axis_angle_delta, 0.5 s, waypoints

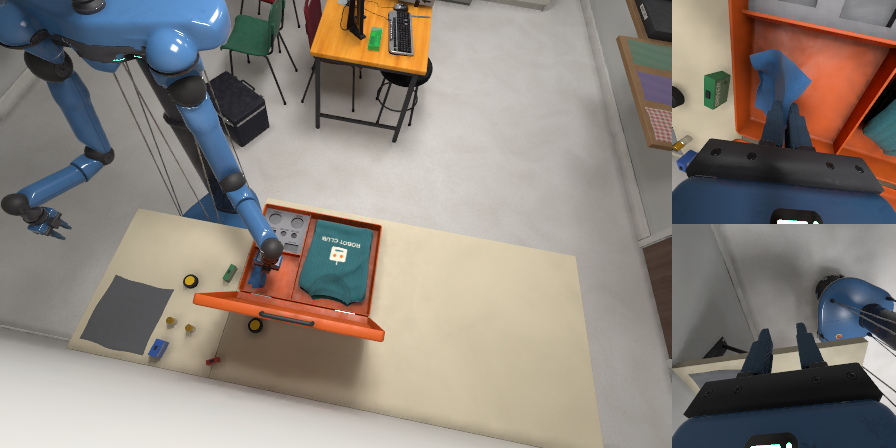R 454 -328 139, 0 0 -100, -100 -1 0, 35. L 428 483 94, 3 -22 -97, 0 98 -22, 11. Base. Camera 793 766 1377, -43 -3 -90, -18 98 5

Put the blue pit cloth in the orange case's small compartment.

right position: 0.0 0.0 0.0
left position: 0.0 2.8 -3.2; rotation: 0.44 0.73 0.52 0.2; gripper: 0.6
base: 0.0 0.0 0.0
